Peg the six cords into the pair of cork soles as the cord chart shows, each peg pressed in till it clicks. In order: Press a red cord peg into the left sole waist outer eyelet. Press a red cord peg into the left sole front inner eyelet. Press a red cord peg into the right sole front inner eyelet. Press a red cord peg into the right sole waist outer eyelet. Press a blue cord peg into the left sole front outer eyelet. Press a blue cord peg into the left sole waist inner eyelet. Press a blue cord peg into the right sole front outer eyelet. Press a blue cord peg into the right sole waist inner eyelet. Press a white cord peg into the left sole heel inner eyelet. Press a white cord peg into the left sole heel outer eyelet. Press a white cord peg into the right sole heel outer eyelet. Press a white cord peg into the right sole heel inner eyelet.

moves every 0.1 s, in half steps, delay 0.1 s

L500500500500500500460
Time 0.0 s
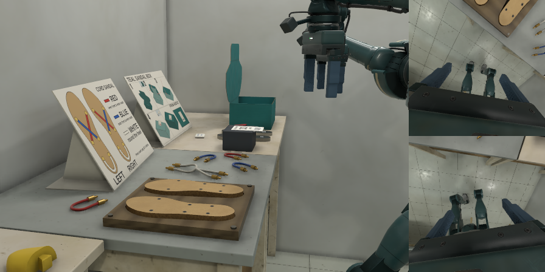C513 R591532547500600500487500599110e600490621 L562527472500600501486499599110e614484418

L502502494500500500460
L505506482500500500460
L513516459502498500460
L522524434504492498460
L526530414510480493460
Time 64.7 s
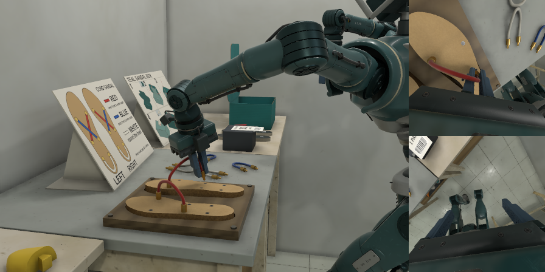C513 R612532618499600500568500574110e675489658 L499581500518594528579469553011e546500445

Le492464521
Le492460524
Le492458529
L502500501e492456531
Le491456536
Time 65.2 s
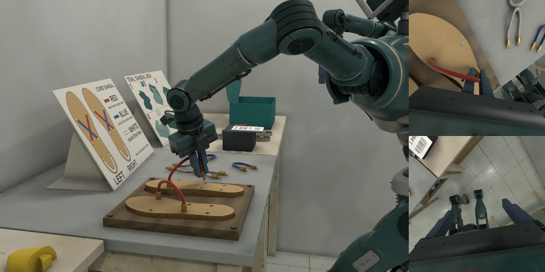C513 R612532618499600500568500574110e675489658 L498581500518594528580469552011e544490452

Le492458539
Le492462539
L502500501495502496500
L503500500489504492500e482488534
L504500498484506491500
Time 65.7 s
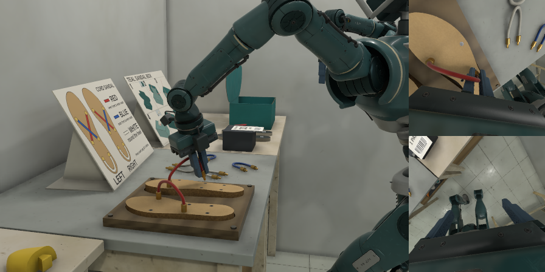C513 R612532618499600500568500574110e675489658 L499581500521595524580469552011e540482461

L504500498483508490500
L502502501488506493500
L499506502495502496500
L500506503499500502500
L499508504498500506500
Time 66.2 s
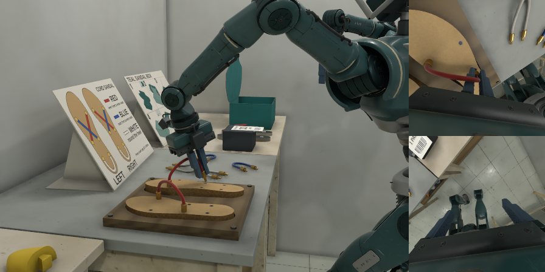C513 R612532618499600500568500574110e675489658 L499582500526595515580470552011e537482466

L501506506495500514500
L501506506491500519500
L503506502489500525500
L504508501487500528500
L506512499488500526500
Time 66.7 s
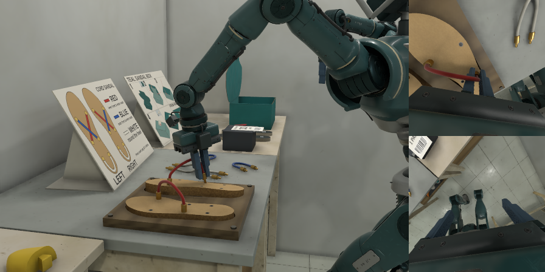C513 R612532618499600500568500574110e675489658 L499584501508599507584489554011e539474472

L506512499490500520500
L504510501495500511500
hold
L503508500500500500500
hold
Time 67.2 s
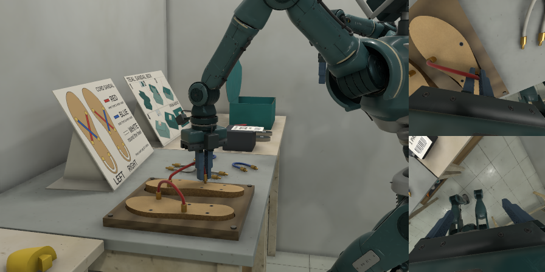C513 R612532618499600500568500574110e675489658 L499584501499600502584500554011e540469478

L503506500
L503510500
L503516500
L503522500
L503528500497500498500
L503530500
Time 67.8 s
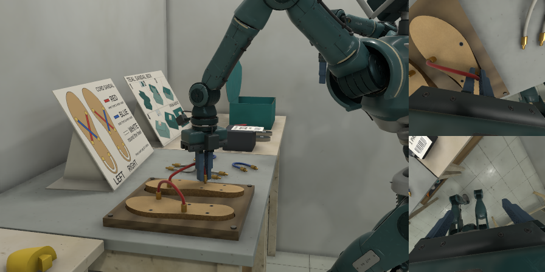C513 R612532618499600500568501574110e675489658 L499586501498600501584501554011e539470479

L503530500498500496500
L503528500
hold
hold
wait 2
L506510499
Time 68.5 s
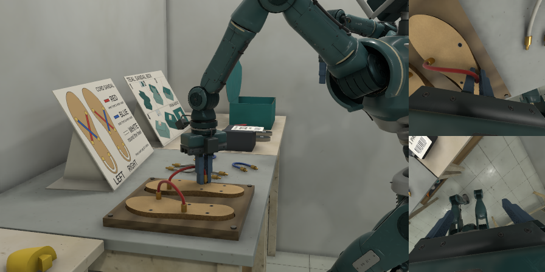C513 R612532618499600500568501574110e675489658 L499587501499600499584501554011e538471480

L506500499501500496500
L504494498507500488500
L504488498511500478500
L504486498513500475500
L506488499513502472500
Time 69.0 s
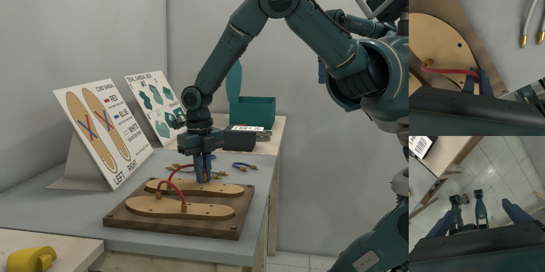C513 R612532618499600500568500574110e675489658 L500586501511599506584487553011e538475472

L503492500514502473500
L498494499514500478500
L494494498505500489500
L488494496498500503500
L474496491493500517500
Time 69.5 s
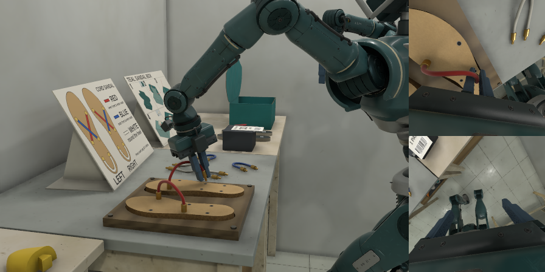C513 R612532618499600500568500574110e675489658 L499584500524596513581472551011e537481467

L459498485488500526500
L446500483488500531500
L441504482487500528500
L458512487492500521500
L479516495495500514500e496502509
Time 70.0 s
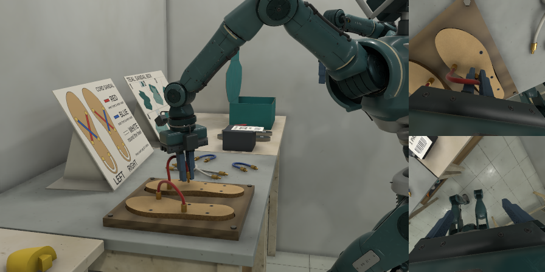C513 R612532618499600500568500574110e675489658 L487584496502600504585496553011e536477473

L494514498497500508500
L500510500
L500506500
L500506500500500500512
hold
